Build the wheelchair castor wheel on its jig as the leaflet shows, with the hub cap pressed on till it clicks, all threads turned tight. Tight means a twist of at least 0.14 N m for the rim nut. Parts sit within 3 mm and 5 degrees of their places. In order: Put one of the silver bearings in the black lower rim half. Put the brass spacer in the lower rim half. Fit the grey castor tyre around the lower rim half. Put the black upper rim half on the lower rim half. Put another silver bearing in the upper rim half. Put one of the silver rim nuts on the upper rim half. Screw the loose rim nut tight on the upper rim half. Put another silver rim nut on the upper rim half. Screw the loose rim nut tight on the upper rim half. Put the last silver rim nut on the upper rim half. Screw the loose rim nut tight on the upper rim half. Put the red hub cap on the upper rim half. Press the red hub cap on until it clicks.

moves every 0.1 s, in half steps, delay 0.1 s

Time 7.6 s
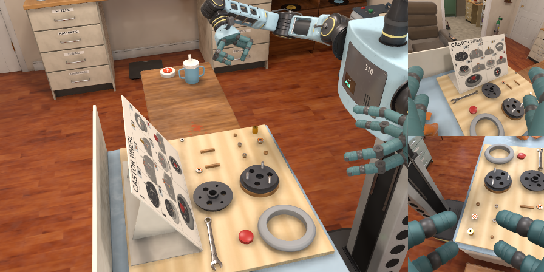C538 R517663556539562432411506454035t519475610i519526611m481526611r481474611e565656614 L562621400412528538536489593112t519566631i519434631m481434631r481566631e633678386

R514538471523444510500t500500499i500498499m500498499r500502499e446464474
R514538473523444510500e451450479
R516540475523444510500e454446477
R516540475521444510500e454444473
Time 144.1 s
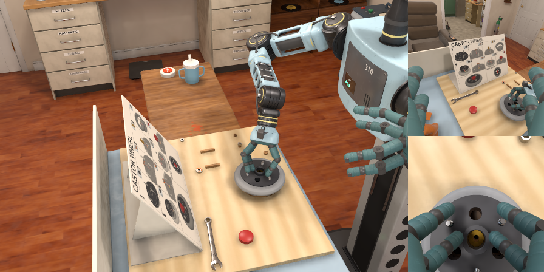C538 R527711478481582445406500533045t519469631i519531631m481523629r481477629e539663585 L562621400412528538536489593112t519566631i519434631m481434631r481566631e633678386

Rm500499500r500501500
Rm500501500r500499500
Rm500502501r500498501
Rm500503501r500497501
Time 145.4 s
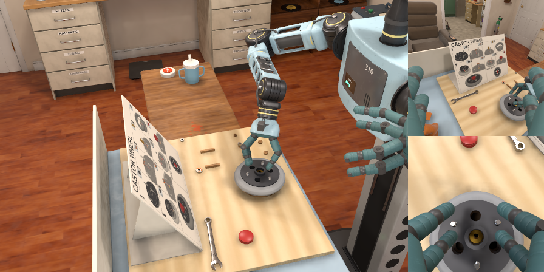C538 R527703478481582445406500533046t519469631i519531631m481531631r481469631e538659585 L562621400412528538536489593112t519566631i519434631m481434631r481566631e633678386

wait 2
Rt500498501i500502501m500502501r500498501
Rt500490502i500510502m500510502r500489502
Rt500478502i500522502m500523502r500477502
Rt500474500i500530500m500530500r500470500
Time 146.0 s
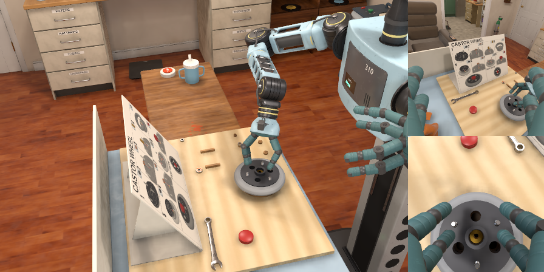C538 R527703478481582445406500533058t519462633i519537632m481536633r481463633e538659585 L562621400412528538536489593112t519566631i519434631m481434631r481566631e633678386

Rt500476498i500526498m500526498r500475498
hold
Rm500507498r500493498
hold
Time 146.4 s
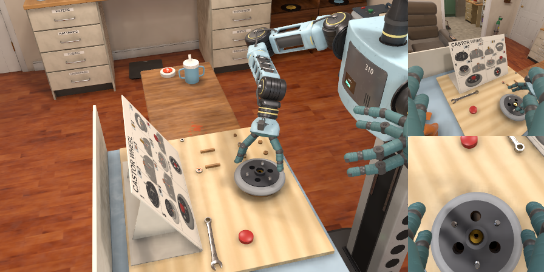C538 R527703478481582446406500533112t519435631i519565632m481565632r481436632e538659585 L562621400412528538536489593112t519566631i519434631m481434631r481566631e633678386

hold
R485502507504484502500t500512500i500488500m500488500r500511500
R469506514510466503500i500488500
R448512520518444503500t500510499i500489499m500489499r500511499
R436516524522430504500t500510499i500490499m500490499r500510499
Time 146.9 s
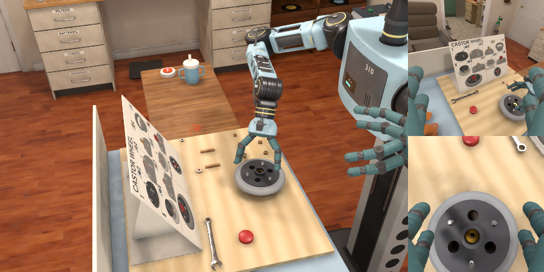C538 R524704479486584447402498521094t519445632i519556632m481556632r481444632e537657585 L562621400412528538536489593112t519566631i519434631m481434631r481566631e633678386

R426516525526420504500t500511497i500489499m500490500r500511500
R422516525526416506500t500512491i500488493m500488493r500512493
R424516525526414506500t500517484i500486487m500488488r500512488
R426518525526412506500t500515484i500484483m500483482r500516482
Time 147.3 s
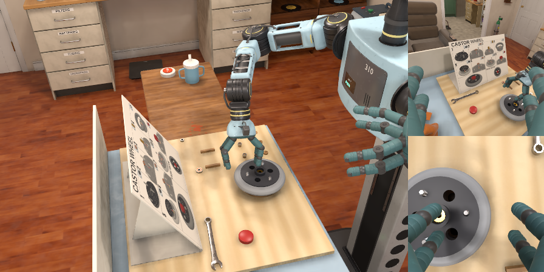C538 R511708484507591459403496475066t519460625i519542628m481543628r481457628e533654577 L562621400412528538536489593112t519566631i519434631m481434631r481566631e633678386

R426518525523412510500t499511488i500487486m500486485r500514485
R426518525521412515500t499507493i500490490m500490489r500510489
R426518527517414521500t500502498i500496496m500497496r500504496
R428520527514414525500t500502498i500498497m500498497r500502497e490482435
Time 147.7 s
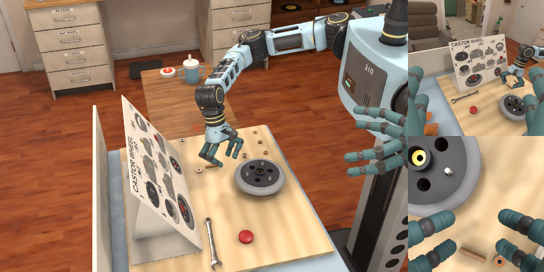C538 R500711488518595476425498434037t519474611i519528613m481528613r481472612e530652566 L562621400412528538536489593112t519566631i519434631m481434631r481566631e633678386

R426520529512414529500t500501499i500498498m500497498r500503498
R426520529512414529500t500502499i500497499m500496499r500504499
R428520527512414529500t500506497i500491496m500490496r500510496
R432522527510420527500t500502499i500498499m500498499r500502499
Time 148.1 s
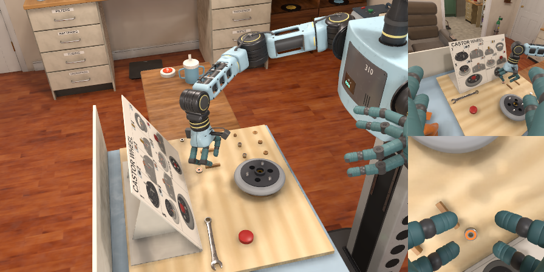C538 R487714492513599491468496405033t519476609i519525610m481525610r481475610e528650556 L562621400412528538536489593112t519566631i519434631m481434631r481566631e633678386

R448528520508438523500t500498501i500501500m500502500r500498500
R465530516505460516500i500504501
R483524509503478510500
hold
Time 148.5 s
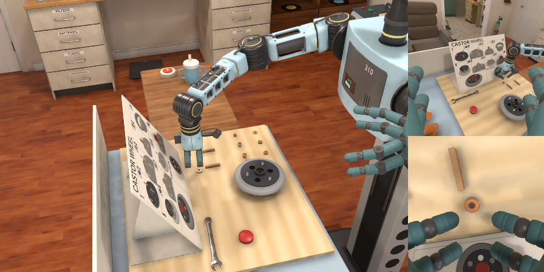C538 R477720496502600500509499400031t519476609i519523609m481523609r481477609e529651550 L562621400412528538536489593112t519566631i519434631m481434631r481566631e633678386

hold
hold
hold
R502518504
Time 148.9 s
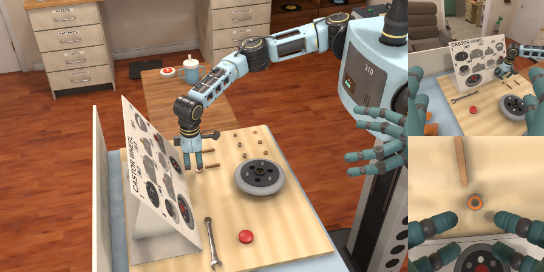C538 R476721496500600500511500401032t519476609i519524609m481524609r481476609e529651550 L562621400412528538536489593112t519566631i519434631m481434631r481566631e633678386

R500536504500502500500
R500546504
R502544502
R502534502
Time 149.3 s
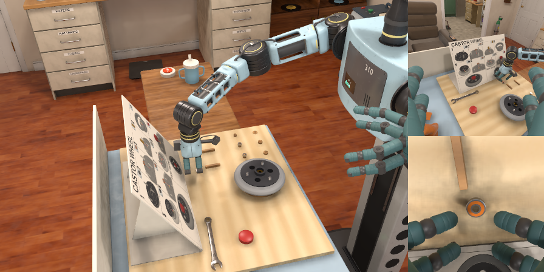C538 R476726497500600500510500401032t519476609i519524609m481524609r481476609e530653548 L562621400412528538536489593112t519566631i519434631m481434631r481566631e633678386

R504526502
R502514504
hold
R502506504
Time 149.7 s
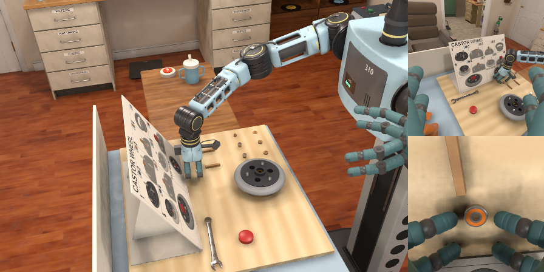C538 R476730497500600500510500401032t519476609i519524609m481524609r481476609e530656547 L562621400412528538536489593112t519566631i519434631m481434631r481566631e633678386

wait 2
R502498502
R502492502
R502490502
hold
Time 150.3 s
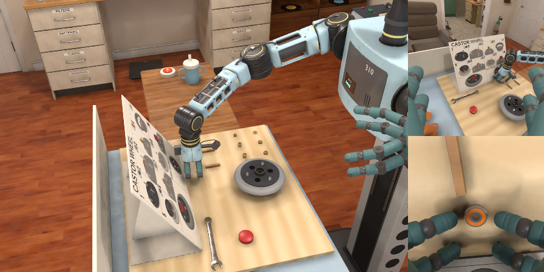C538 R476730497500600500510500401032t519476609i519524609m481524609r481476609e530656547 L562621400412528538536489593112t519566631i519434631m481434631r481566631e633678386

hold
hold
hold
hold
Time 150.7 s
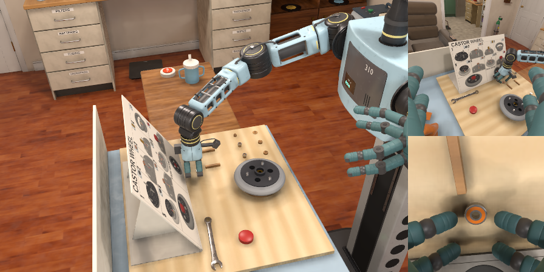C538 R476729497500600500510500401033t519476609i519524609m481524609r481476609e530655547 L562621400412528538536489593112t519566631i519434631m481434631r481566631e633678386

Rt500505500i500495500m500495500r500505500
hold
Rt500505500i500495500m500495500r500505500
Rt500505500i500495500m500495500r500505500
Rt500505500i500495500m500495500r500505500
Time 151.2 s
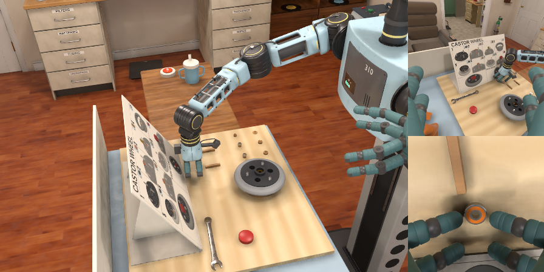C538 R476729497500600500510500401021t519482609i519519609m481519609r481482609e530655547 L562621400412528538536489593112t519566631i519434631m481434631r481566631e633678386

Rt500505500i500495500m500495500r500505500
Rt500505500i500495500m500495500r500505500
Ri500497500m500495500r500505500
Rt500499500i500501500m500495500r500505500
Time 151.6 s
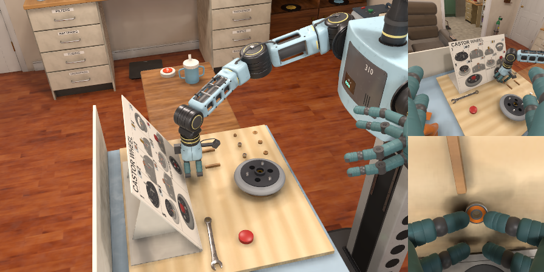C538 R476729497500600500510500401011t519487609i519514609m481513609r481487609e530655547 L562621400412528538536489593112t519566631i519434631m481434631r481566631e633678386

Rm500495500r500505500
Rm500495500r500505500
Rm500495500r500505500
Rt500501499i500499499m500499499r500500499
